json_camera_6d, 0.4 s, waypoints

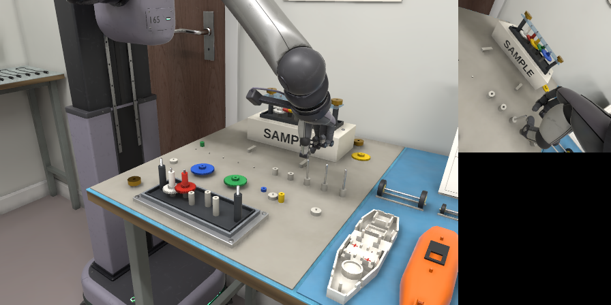R 155 7 684, 0 92 39, 60 -31 74, 5, tips 14 27 90, 15 52 91, 5 36 62, -9 34 55. Base. Camera 342, 0 -92 -40
{"arm": {"position": [0.155, 0.007, 0.684], "rotation": [-0.800, -0.240, 0.551, 0.600, -0.313, 0.736], "gripper": 0.005, "thumb": [0.014, 0.027, 0.090], "index": [0.015, 0.052, 0.091], "middle": [0.005, 0.036, 0.062], "ring": [-0.009, 0.034, 0.055]}, "base": [0.000, 0.000, 0.000]}

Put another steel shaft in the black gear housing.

{"arm": {"position": [0.153, 0.028, 0.692], "rotation": [-0.800, -0.240, 0.550, 0.600, -0.316, 0.735], "gripper": 0.005, "thumb": [0.015, 0.027, 0.090], "index": [0.015, 0.052, 0.091], "middle": [0.005, 0.036, 0.062], "ring": [-0.009, 0.034, 0.055]}, "base": [0.000, 0.000, 0.000]}
